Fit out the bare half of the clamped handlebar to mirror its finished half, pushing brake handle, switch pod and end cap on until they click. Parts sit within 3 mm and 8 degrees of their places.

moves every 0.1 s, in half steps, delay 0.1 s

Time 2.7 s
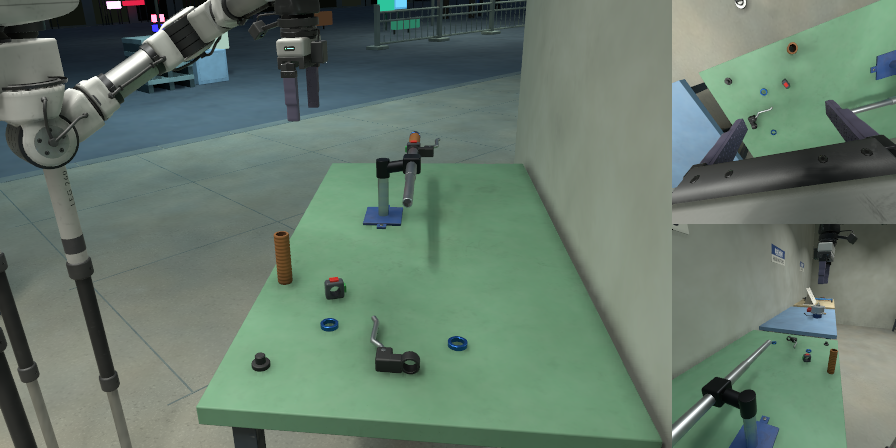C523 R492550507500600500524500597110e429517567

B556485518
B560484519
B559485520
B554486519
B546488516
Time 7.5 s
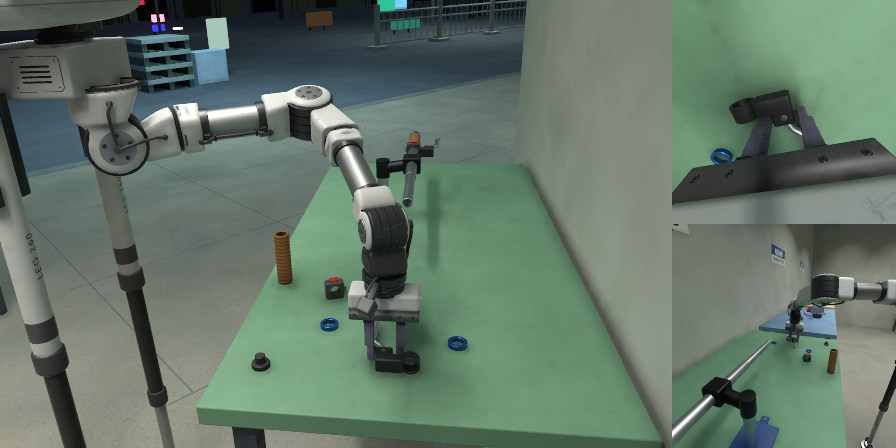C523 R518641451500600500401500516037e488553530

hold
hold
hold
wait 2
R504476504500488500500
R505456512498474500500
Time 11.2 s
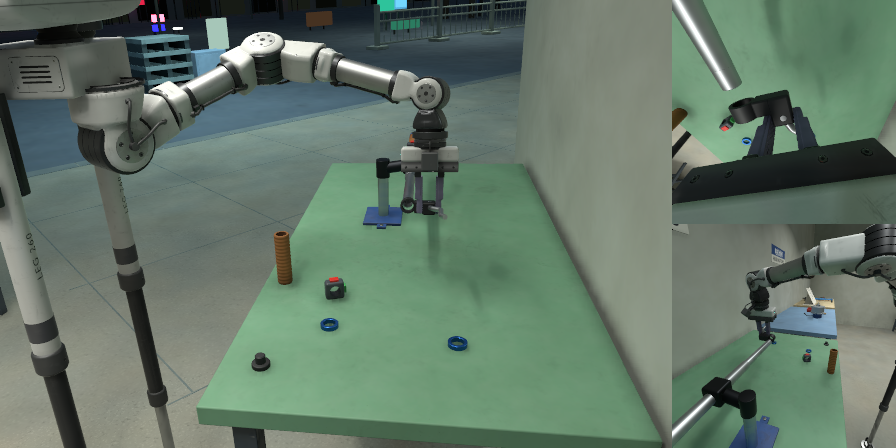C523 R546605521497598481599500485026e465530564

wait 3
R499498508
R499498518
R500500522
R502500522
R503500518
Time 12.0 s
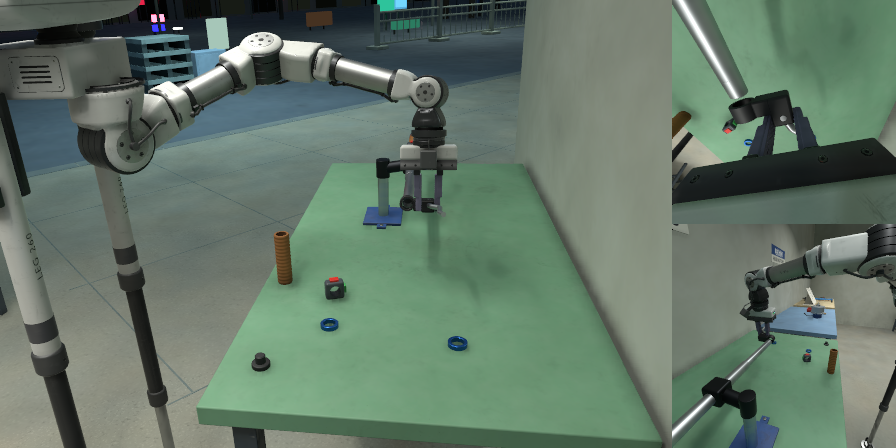C523 R546605525497598480599500485026e464531565

R501502514
R501508508
R502514506502500500500
R502514506512500499500
R502514506522500496500
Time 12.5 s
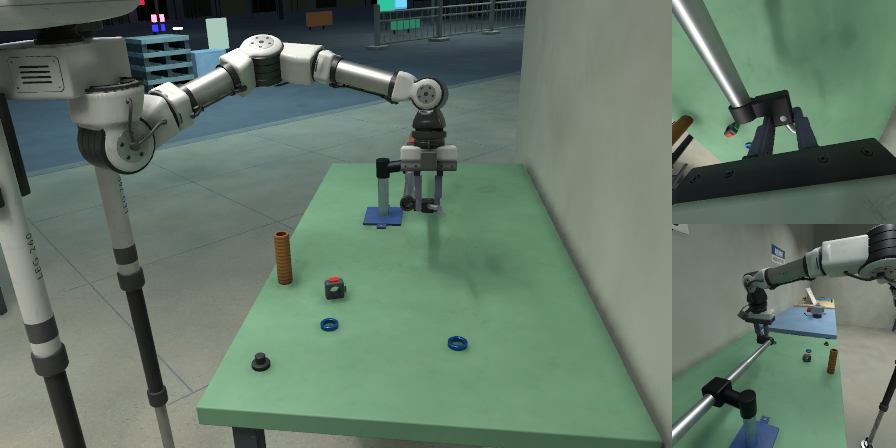C523 R547606527497599484599500485026e464531564

R501510508526500494500e505480484
R501506510524500496500e503490490
R501502508514500497500e502498496
hold
hold
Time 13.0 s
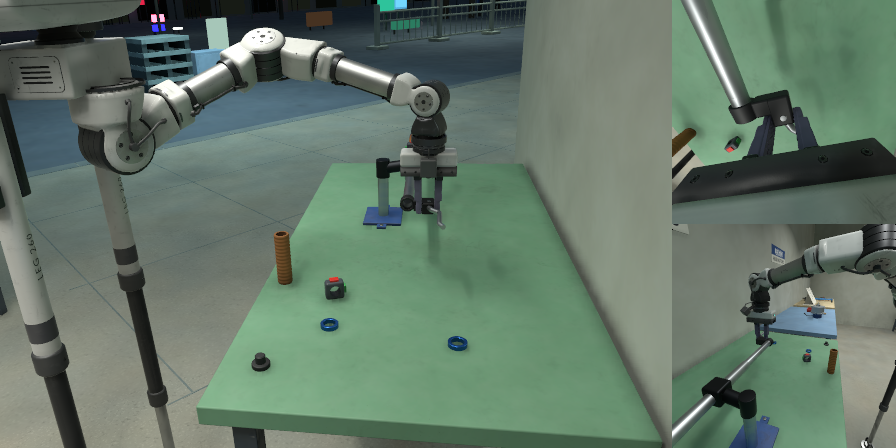C523 R547608529500600500599500485026e465528562

hold
R505500536
R511500573
R516500593
R516500591
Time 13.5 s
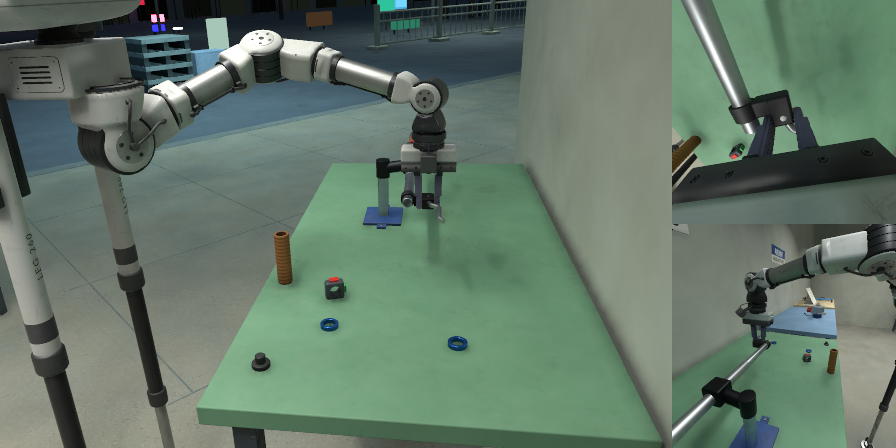C523 R549608541500600499599500485026e464530565

R516500591502500500500
R516500595
R516500595
R514500587
R510500563
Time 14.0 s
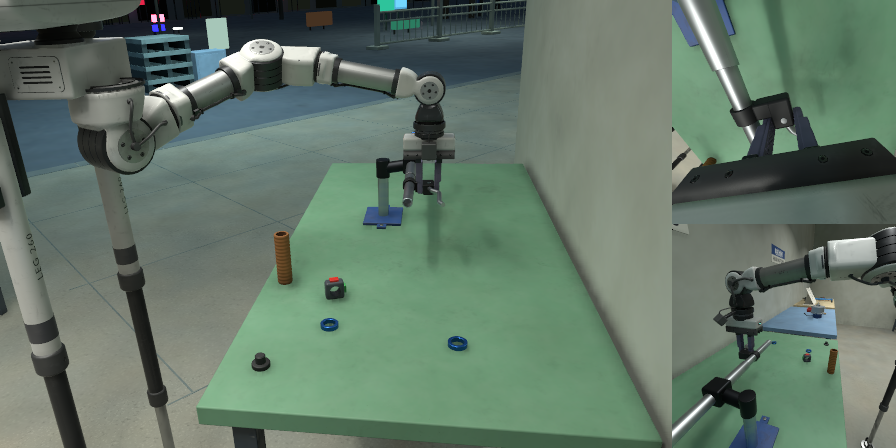C523 R552608563500600499599500485027e463535567

R507500545502502500500
R504500526502506500500
R502500522502508498500
R503500520504508498500
R504500526504510498500
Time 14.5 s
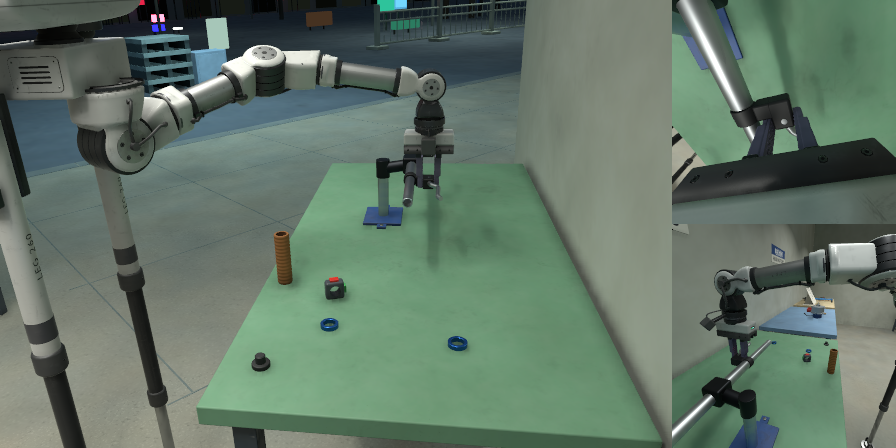C523 R553608570500600500598500482026e464537567

R504500526
hold
hold
R503500510504500498500
R504500500502492498510
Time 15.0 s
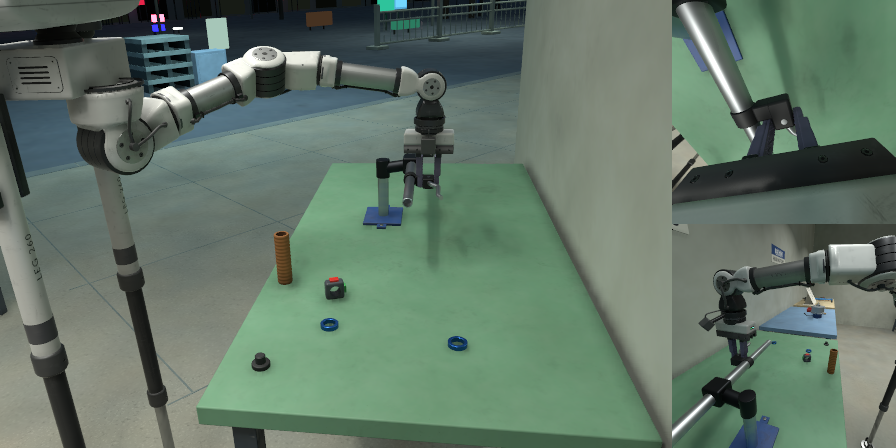C523 R553608570499600499598500481026e464538567

R504500498502492498508
hold
hold
hold
R500500502500500500500
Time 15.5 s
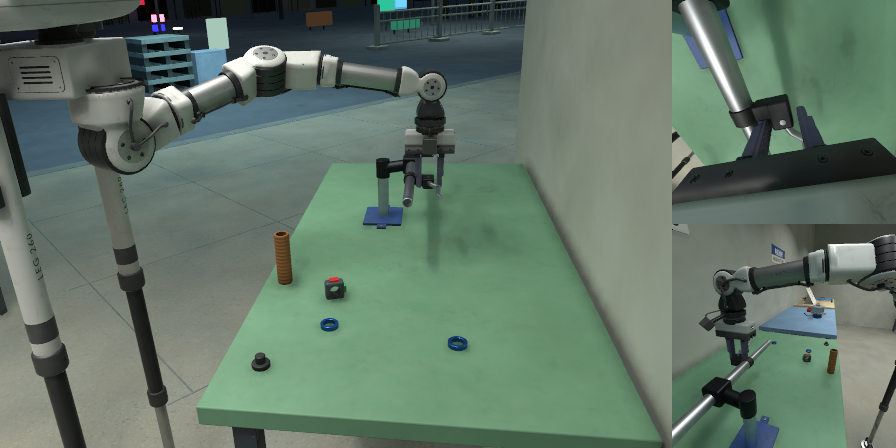C523 R554608570500600500599500485034e464537567

hold
hold
R500470496
R497440488500500500505
R489420461500498500500
R477424432500496500511
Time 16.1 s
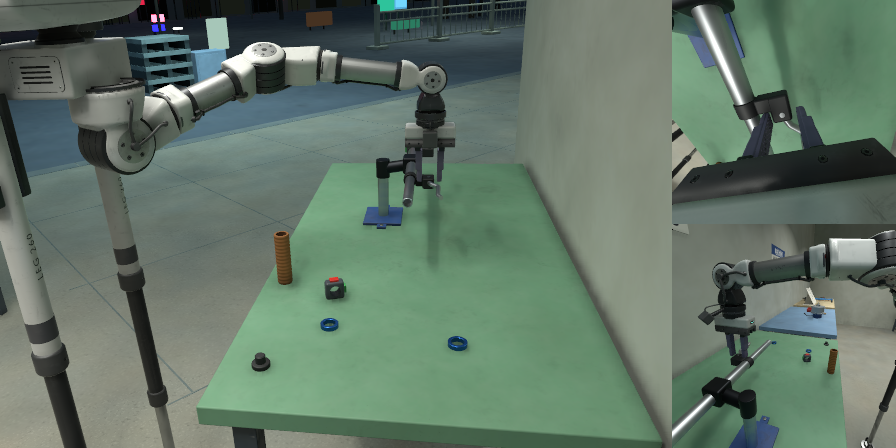C523 R553600569500600500599500485034e463532567

R460440407500494500500e469456510
R447460396500490502516e466484524
R437482393498488502500e470510532
R433494395498488500505e472508528
R427510399500488500500e476518526
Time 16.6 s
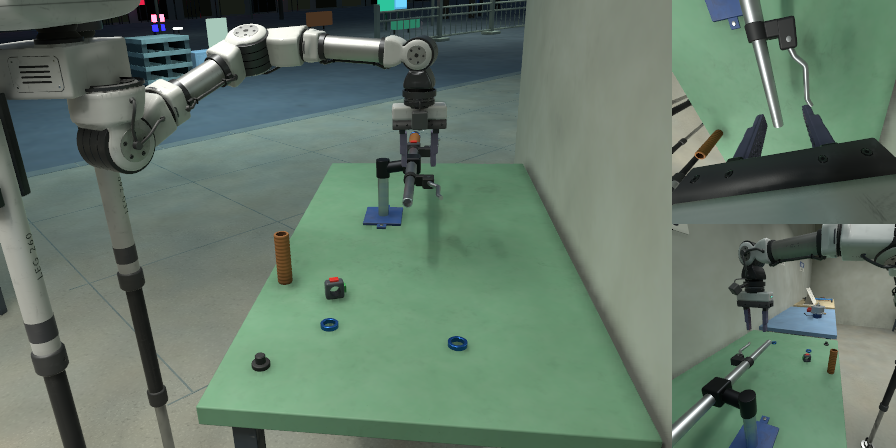C523 R541589544500600500600500492055e454527572

R425516401500488500505e483516521
R422528404498488502500
R420534408498490502500
R420544412500490502500
R420552416500488502500
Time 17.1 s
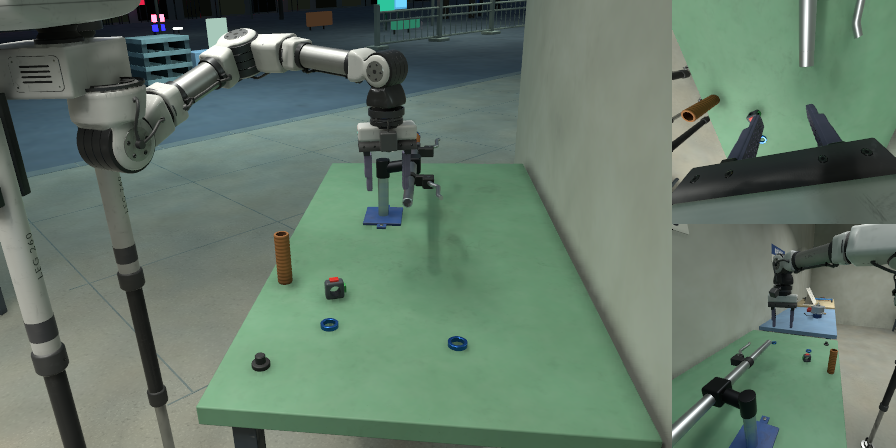C523 R521594519500600500600500502060e451527575

R419562424498488500500
R420570434498488500500
R425584453500486502500
R434594473500484502500e510534507
R456586499498488500500
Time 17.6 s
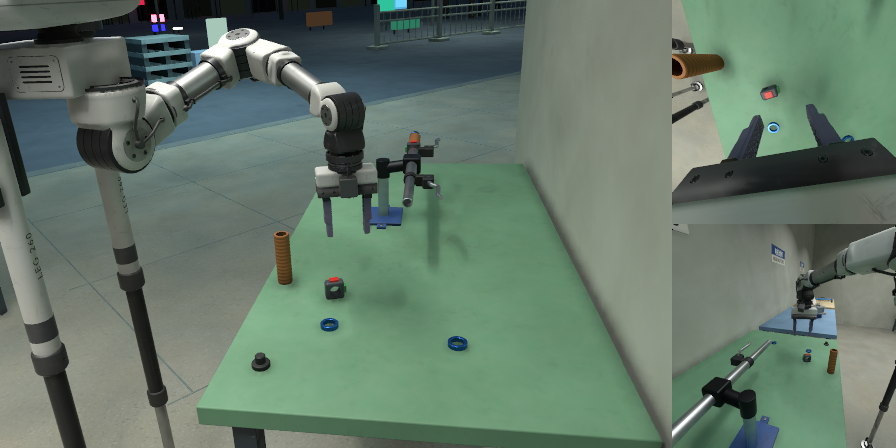C523 R501613503500600501599500514060e453531575

R477566516498492500500
R491544521
R497528516
R501514512
R502506506
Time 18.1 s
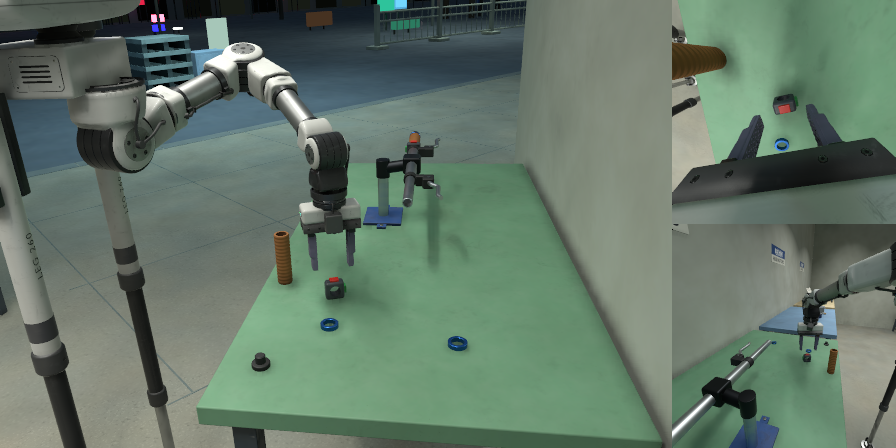C523 R497626506500600500598500519060e451536578

hold
hold
hold
R500512496502500500490
R499526492502500500488
R499534492
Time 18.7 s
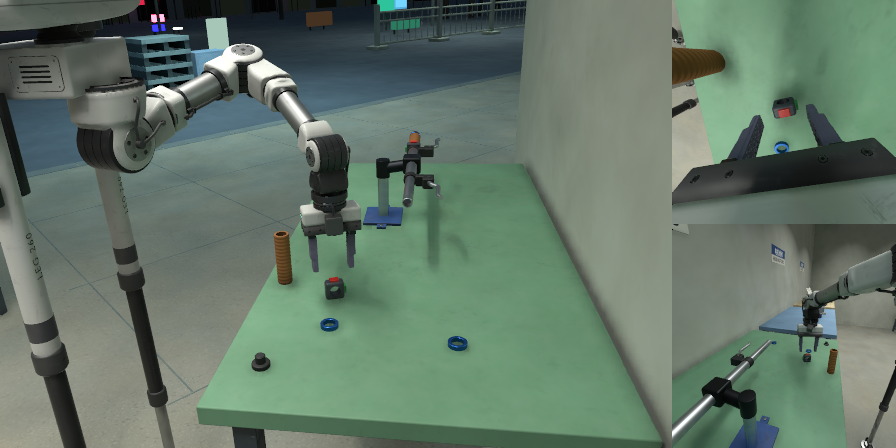C523 R497628506500600500598500519060e453537577

R500530496
R500524500
R500518502
R500510500
hold
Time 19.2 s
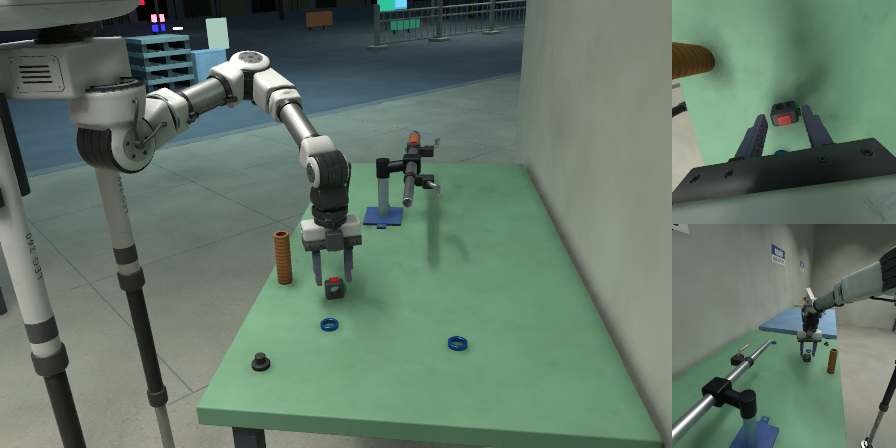C523 R497635505500600501598500519048e454541577

hold
R500500500500500500460
R500500500500500500460
R500500500500500500460
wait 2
R500500500500500500462
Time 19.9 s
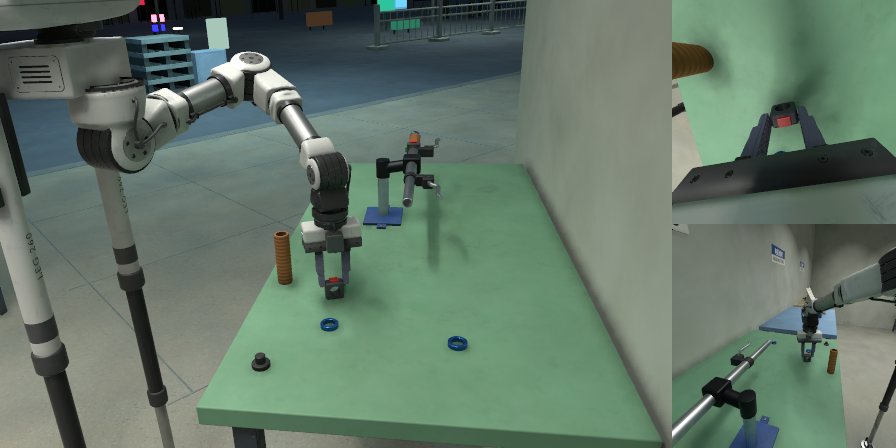C523 R497635505500600500598500519037e455541576

hold
hold
R504478502500514500500
R508456503498528500500
R512450503498548500500
R514458503498564500500
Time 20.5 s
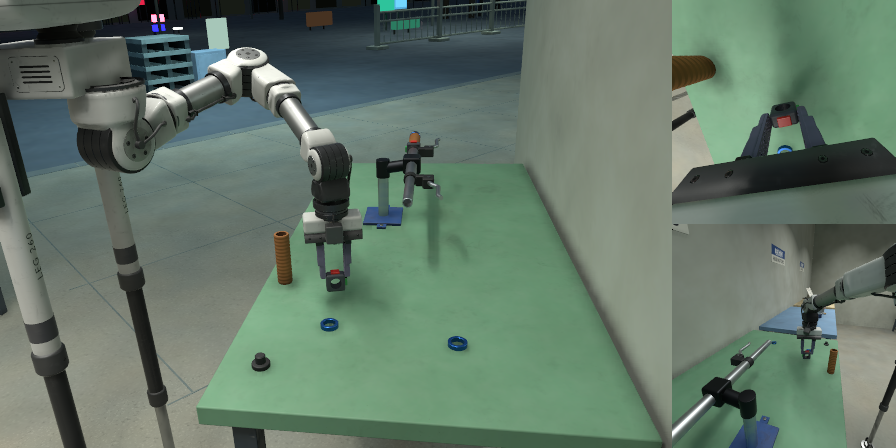C523 R498628506500600500600500500037e453537577

R518462503496574500500
R522464506496574500500
R524466508496574500500
R526466508494574498500
R528468508494576498500e496514506
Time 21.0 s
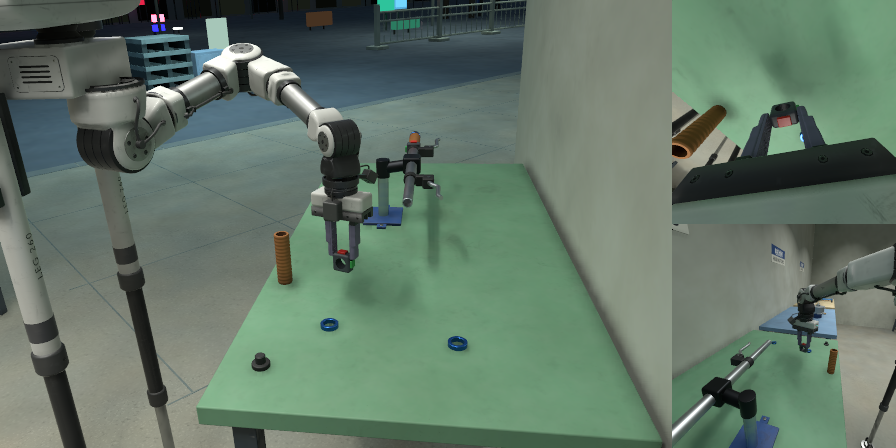C523 R504619507499600496579498439037e450536578

R530470508496576498500e500514504
R531472510496574496500e502516502
R535472510494574496500
R535472512494574496500
R535474512494576494500
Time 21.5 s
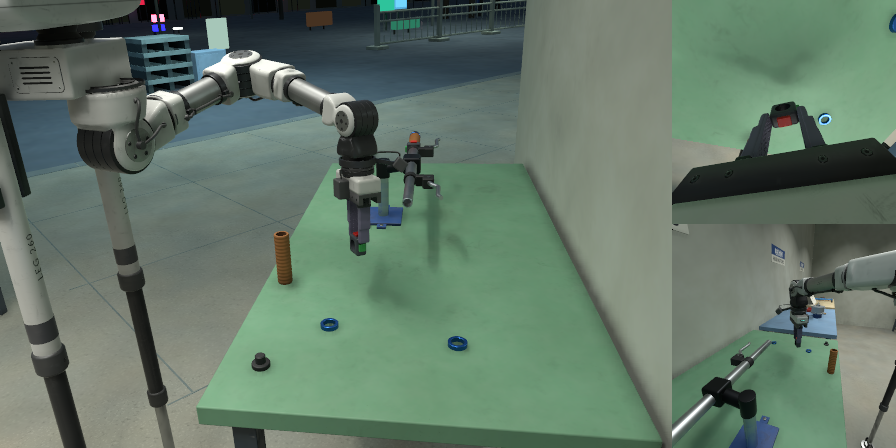C523 R512611510498600492524492403037e451540579

R535478512494576494500
R535478514494574494500
R535480514495574492500
R535480516495574492500
R535482516495574492500
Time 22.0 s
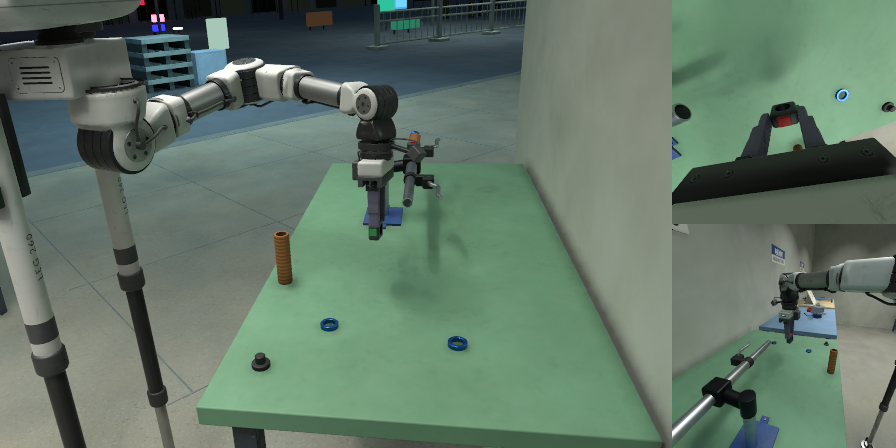C523 R521605514498599488459488410037e453544578

R535484518495574490500
R533486518495574490500
R531488520495574490500
R529488520495574490500
R527490520495574488500
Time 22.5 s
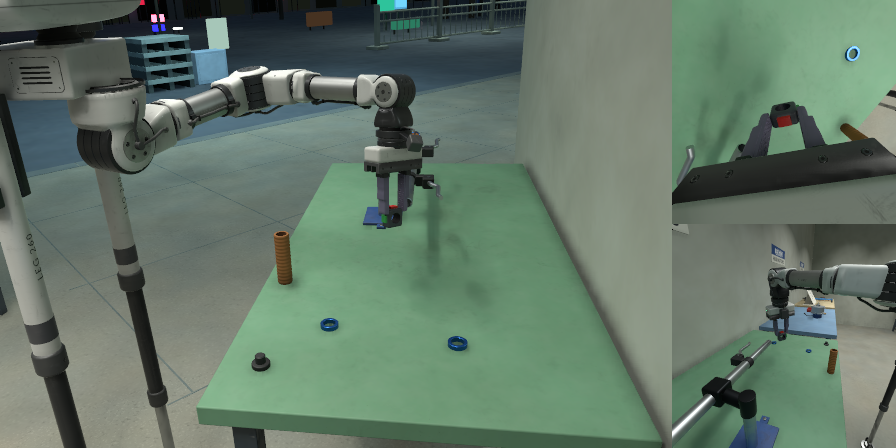C523 R529602519497599484411490455037e456548577

R525492522495574488500
R523494522495572488500
R519496521495560490500
R515496521497546492500
R511498521498528494500
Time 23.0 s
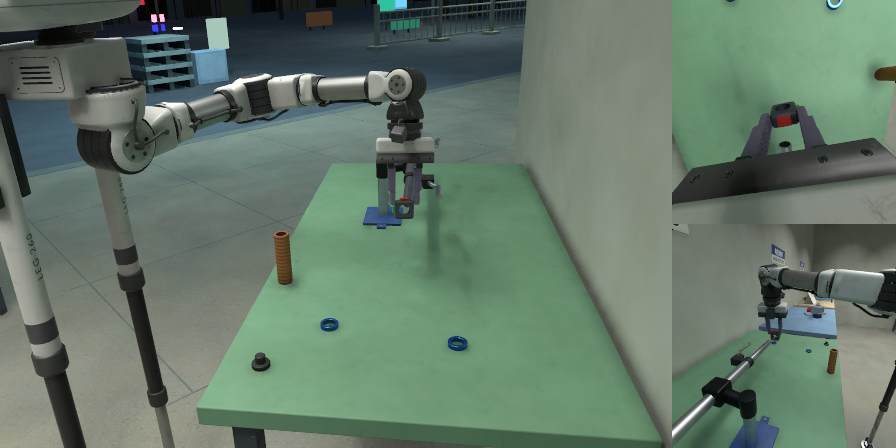C523 R535600524497598481400499510037e457552576

R507498521
R503500514500502500500
hold
R502500502
R500500500500500500500
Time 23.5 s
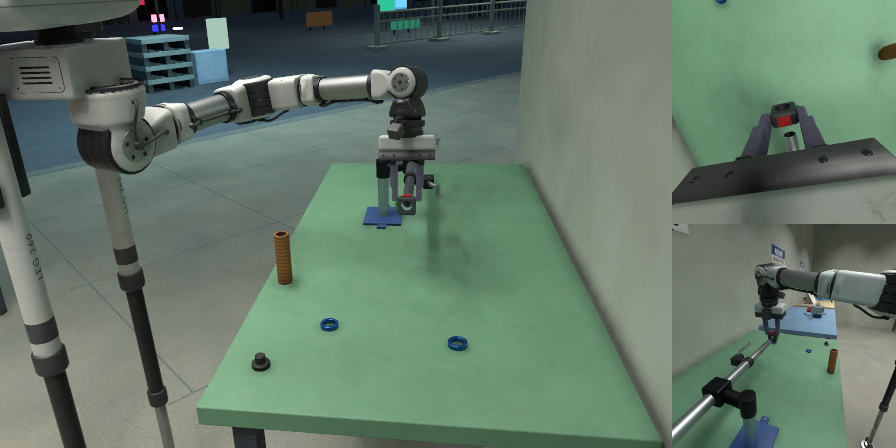C523 R536600527497598481401500515037e457552577

R500500500
R500500500
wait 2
R501502514
R504502526498500500500
R506502530
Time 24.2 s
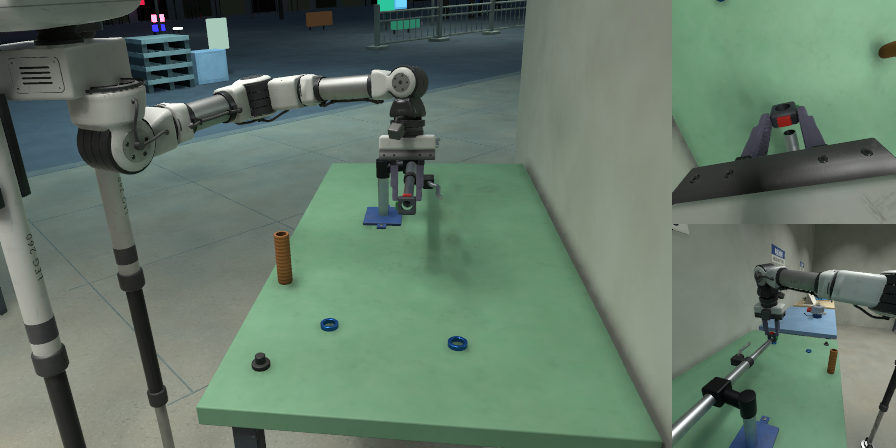C523 R536600530497598480401500515037e456552577

R504500524
R503500518
R501502512
R501508508
R502514504502500500500
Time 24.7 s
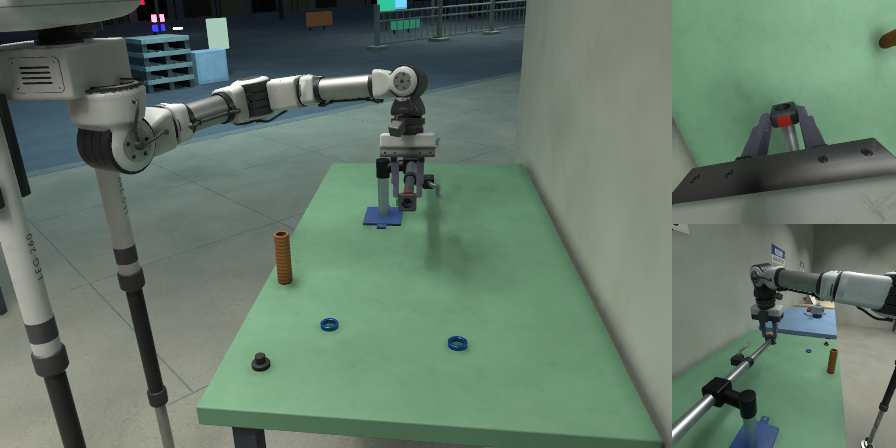C523 R537601534497598480401500515037e455553578

R502512502514500497500
R500510502526500496500
R502508504528500496500
R501504508522500498500
R502502506512500499500
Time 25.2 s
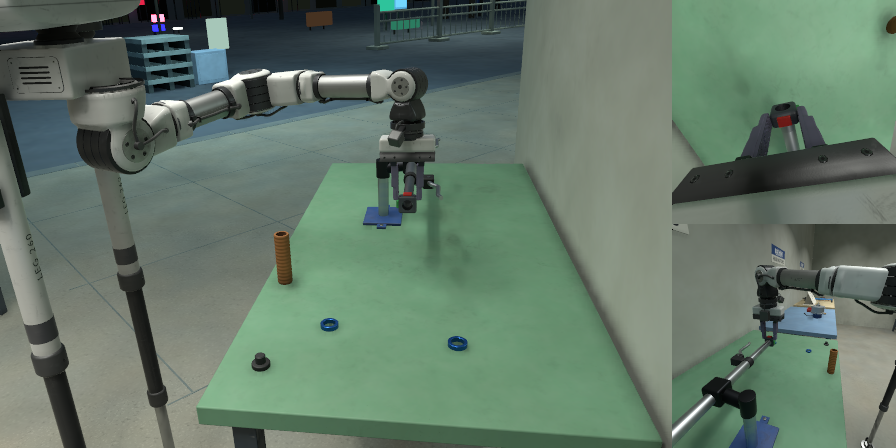C523 R537602535500600497401500515037e457548576

hold
R500500500502500500500
hold
R502500504
R506500530
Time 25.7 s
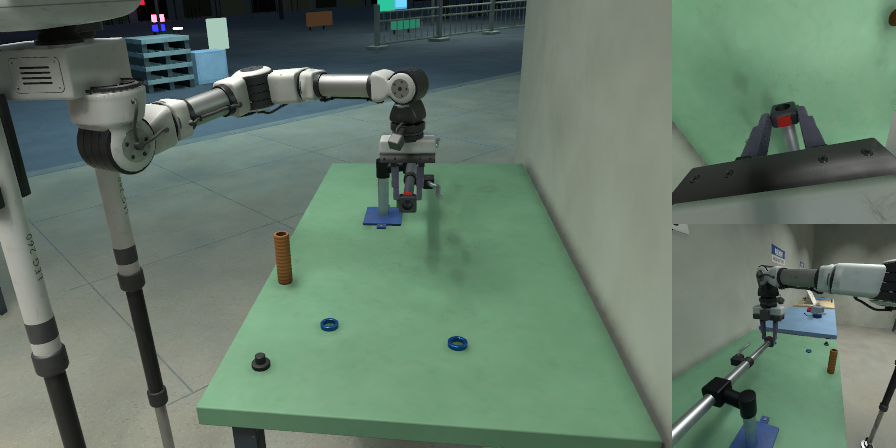C523 R537602536500600500401500515037e457547576

R510500561
R513500579
R512500581
R513500579
R513500579
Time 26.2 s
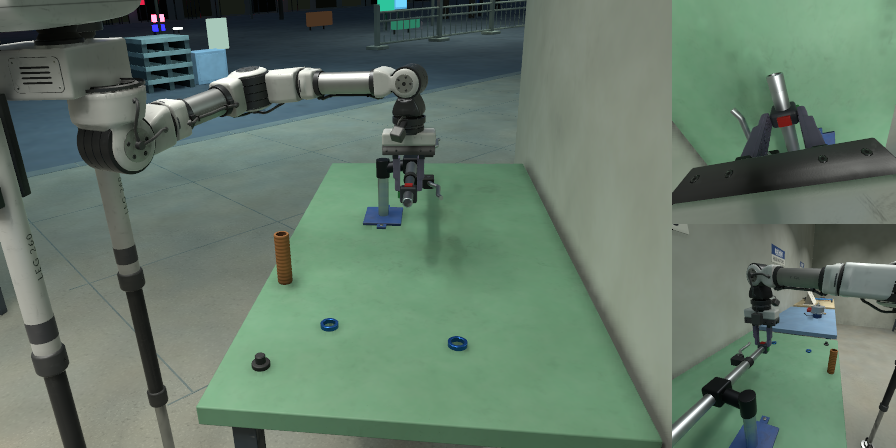C523 R540602554500600500401500515037e453548579

R513500577
R513500575
R510500557
R505502538502500498500
R504502526504500498500
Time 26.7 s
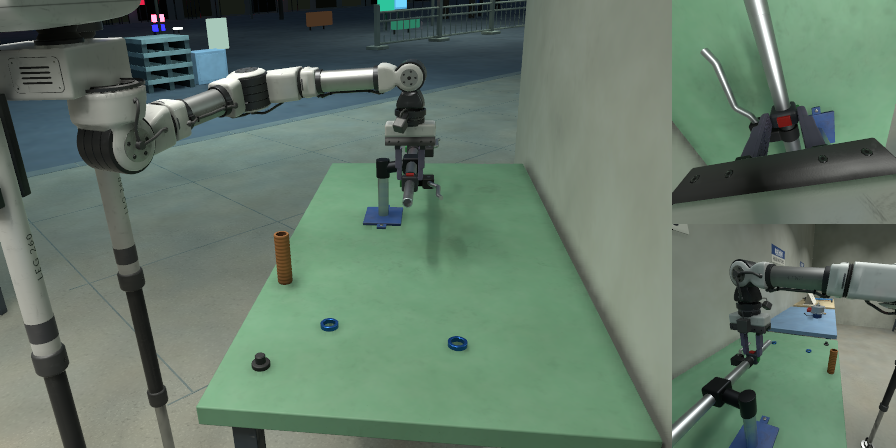C523 R542602570500600500401500515037e453548579

R504500524506500498500
R506502526506500498500
R506502532508500497500
R506502532
hold
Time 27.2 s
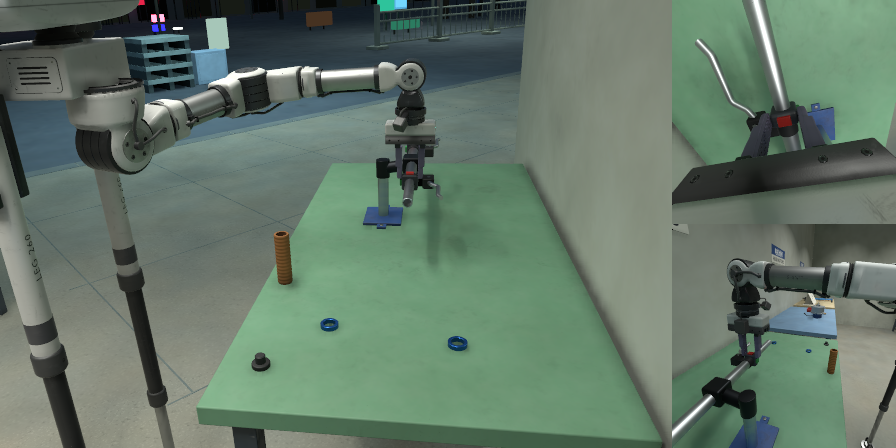C523 R542602571499600500401499516037e454548578

hold
R503498512506498496500
R500494498502498498510
R500494496500500498507
hold
hold
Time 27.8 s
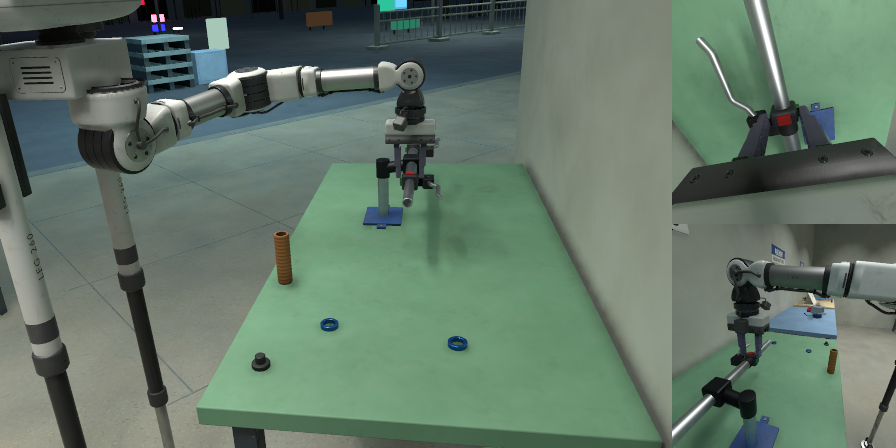C523 R542601571500600500401500515047e453548579

R500498498
R500500498
hold
hold
hold
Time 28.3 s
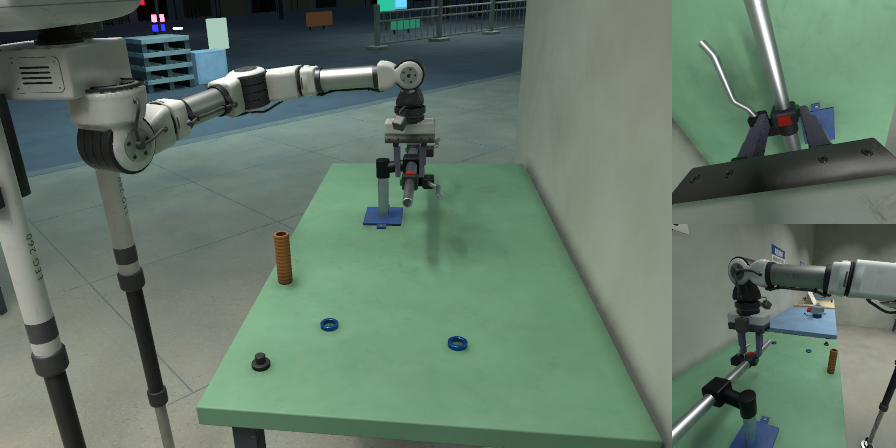C523 R542601570500600500401500516044e453548579

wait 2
R499472492
R496444478498500502504
R484432441492504505500
R472444406483508509506
R460464383477512512500
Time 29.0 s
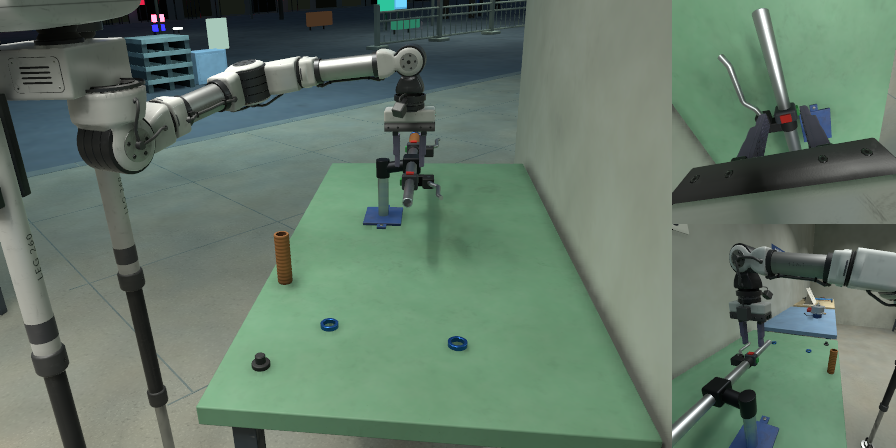C523 R540591562498600496402499517044e453543578

R452482376473512514503
R449500374471512514500
R446512376473512512500
R444524380475512510500
R442532382475510510504
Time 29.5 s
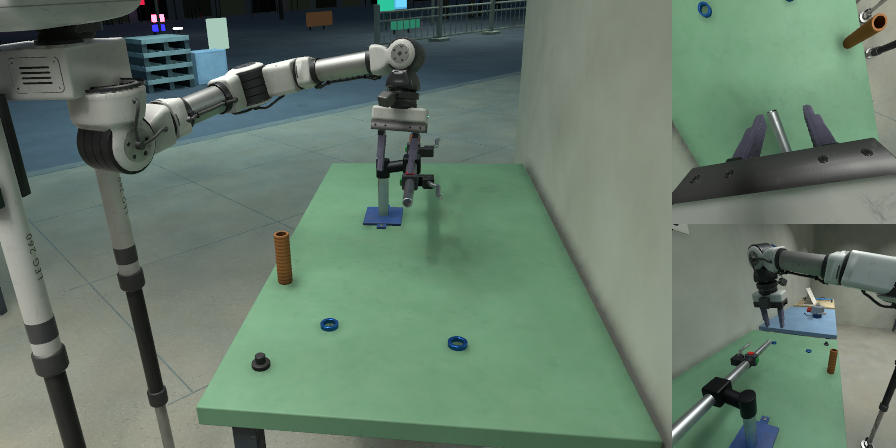C523 R528589531486596475404493529052e454549578

R442538384473510510500
R444544386473510510500
R443550390473510510500
R441556394473510510500
R443564400471508510500
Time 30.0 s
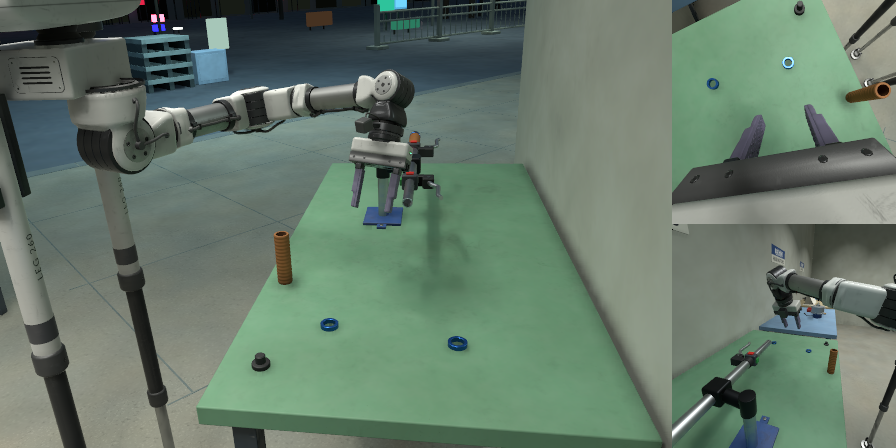C523 R513600502475587457408493539056e455564578

R442572408469510510500
R445580420465510510500
R448588436465510510500
R460582463472508506500
R475568488480506505500
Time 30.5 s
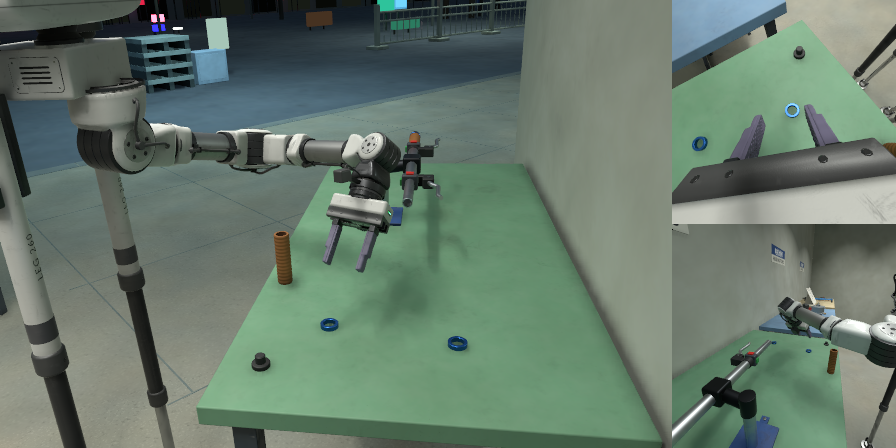C523 R499620481464569437412498548056e450589575

R488548505
R495532510
R499516508500500500500
R500508506
hold
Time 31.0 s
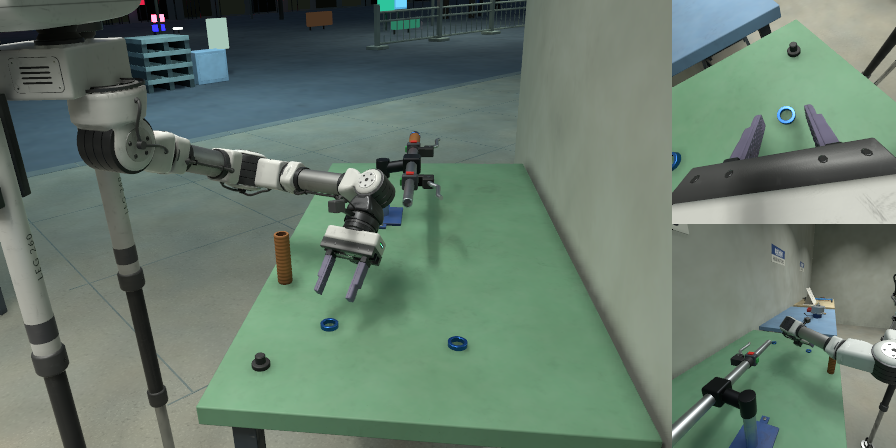C523 R497629482462564433413500550056e447594574

hold
hold
R497518490500500500490
R493538479500500498488
R490548475
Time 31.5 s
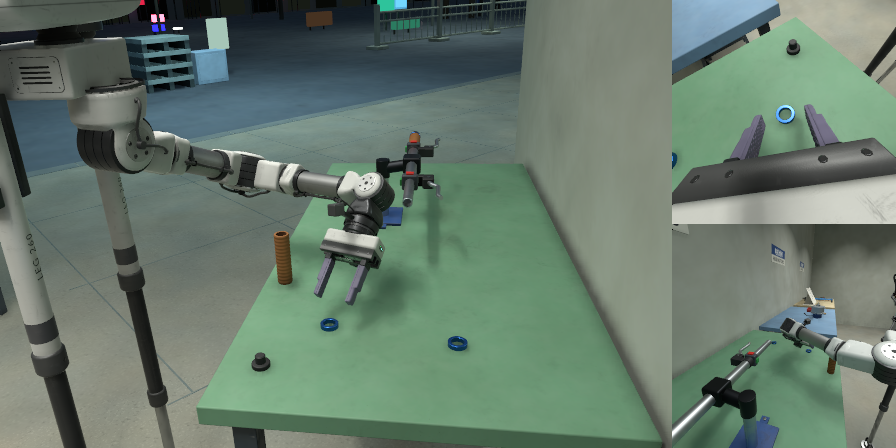C523 R496633480462564433413500550051e446596574

R488544477
R489536481
R493524487
R496512494
hold
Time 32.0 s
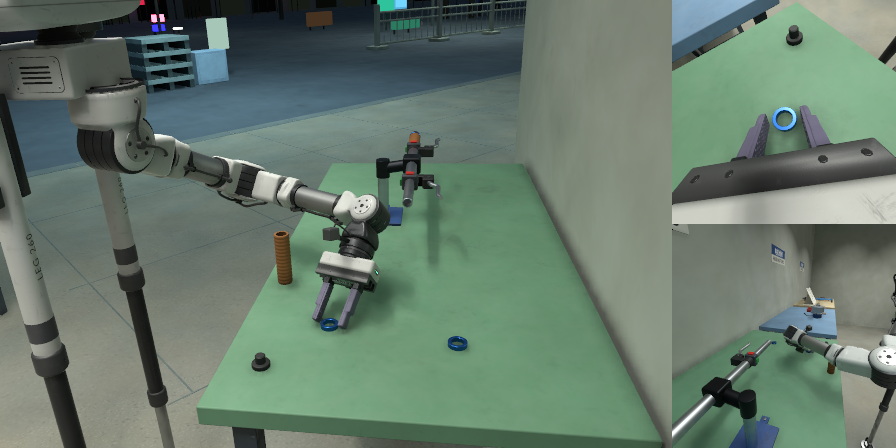C523 R494640476462564433413501550044e446600572

R498506496500500500460
R498506498500500500460
R498506498500500500460
hold
hold
R498506496500500500467
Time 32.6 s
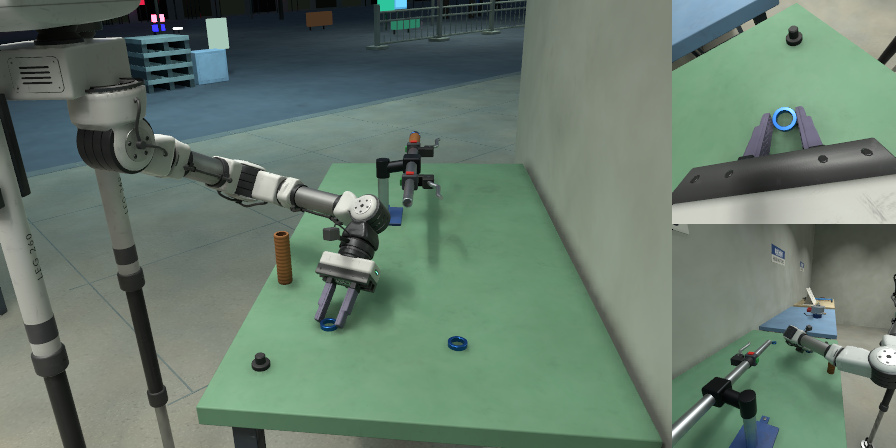C523 R494640476462564433413500550032e446600572

hold
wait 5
R504480502510500499500
R511454511522500498500
R524438524543498493500
R534440534561498490500
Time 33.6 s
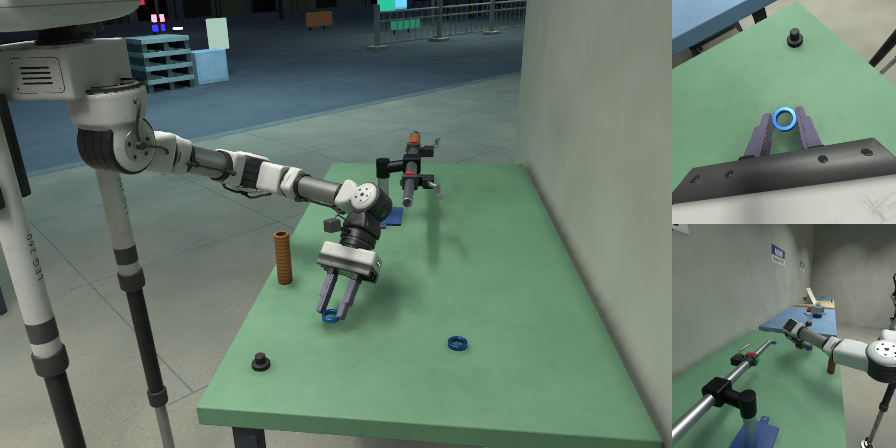C523 R496633479464575444413494549032e452590573

R547448545569496487500
R556456556571494485500
R566464567569492483500
R569468573569492481500
R573472577568492477500
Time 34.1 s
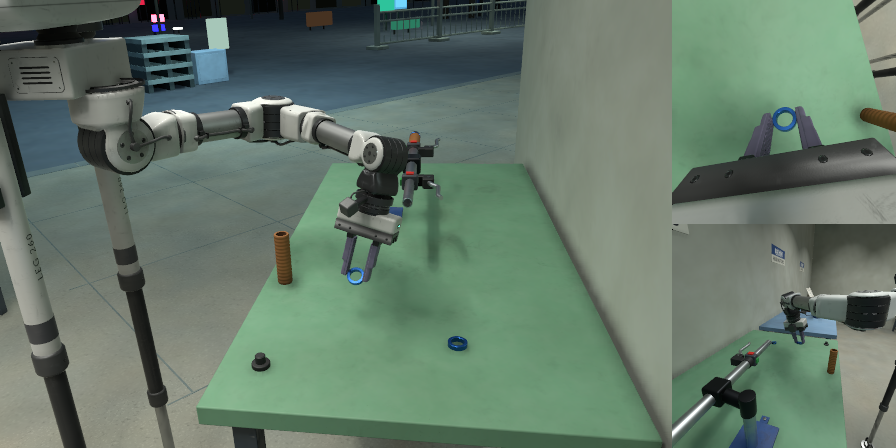C523 R511622494477597498409479535032e469557566

R573476581568494475500
R572478583568494473500e534438446
R568480583566494468500
R563484581564494466500
R555484578562496466500
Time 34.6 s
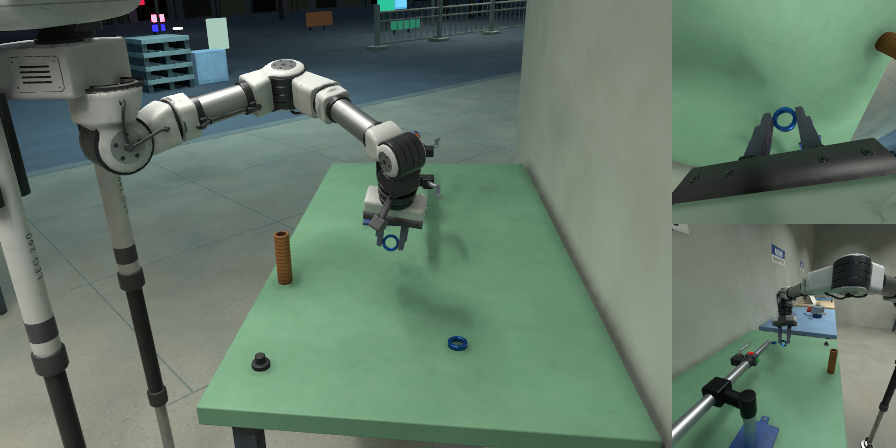C523 R529616515500585553402488518032e477541553

R543486567552498470500
R530488554538500477500
R515492541521500487500
R508494529508500495500
R503498516
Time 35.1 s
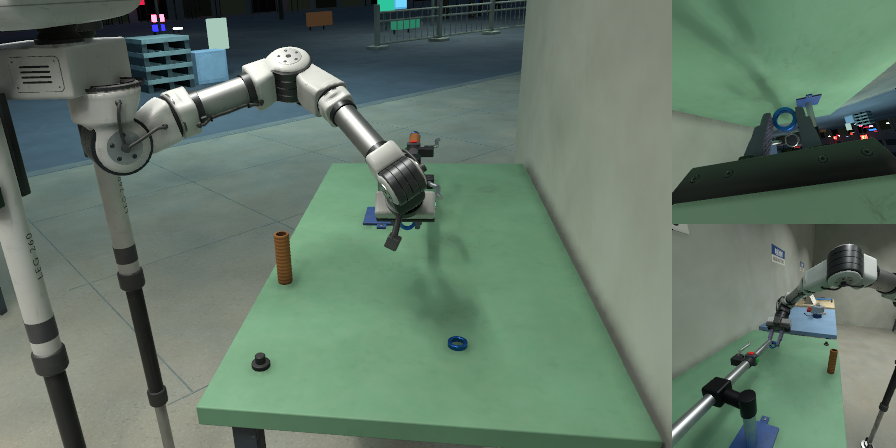C523 R536613528512565575401501515032e479537548

hold
hold
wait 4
R500488502
R500476506502498502500
R501470512
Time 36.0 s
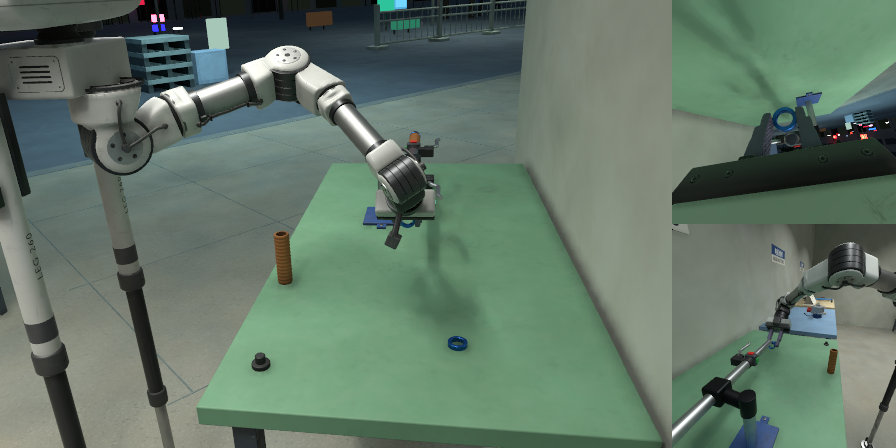C523 R536611529512565575401500515032e478535549

R501474516
R503482520500500500500
R503492520
R503500518
R503500514
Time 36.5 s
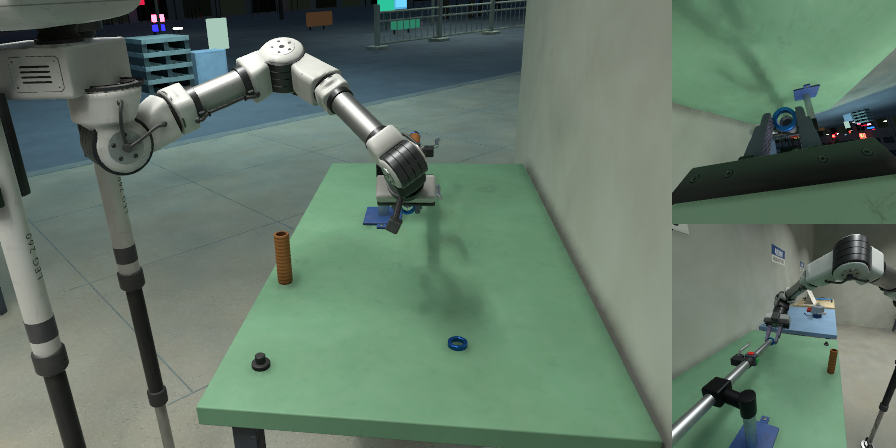C523 R537607533511564576401499515032e476532551

R501496510498500500500
R499490508494500500500
R500490506488500501500
R502494504482500503500
R502498504482500503500
